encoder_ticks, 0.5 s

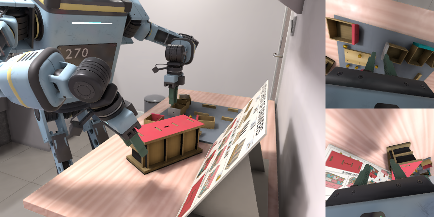R joints 88 36 -66 75 -88 74 130, 600 -175 126, 7 49 -87, -99 14 0, 57. L joints 67 66 -63 136 67 -90 86, 330 271 86, 1 -2 -100, -34 94 -2, 24. Torso joints 445. Base. Camera 1037 -539 426, -65 68 -33, 72 70 3
3050,2461,1299,2905,1042,2890,3527,57,2813,2795,1326,3595,2811,1020,3022,24,445,0,0,2048

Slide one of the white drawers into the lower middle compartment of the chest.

3050,2461,1299,2905,1042,2890,3527,57,2794,2825,1314,3587,2794,1044,2957,24,445,0,0,2048
